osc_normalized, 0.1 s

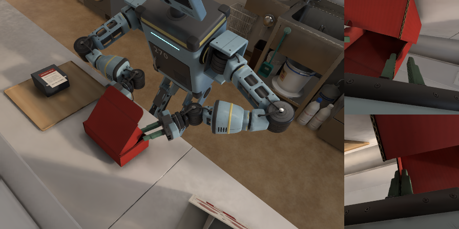R 514 -4 112, 99 2 -13, -1 100 4, 2. L 491 229 123, 86 -43 -26, 45 89 3, 26. Base. Camera 906 600 890, -56 -36 -75, -66 74 13

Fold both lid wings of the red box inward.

[0.000, 0.000, 0.000, 0.000, 0.000, 0.000, 1.00, 0.029, 0.021, 0.045, 0.064, 0.034, -0.052, 0.62, 0.000, 0.000, 0.000]
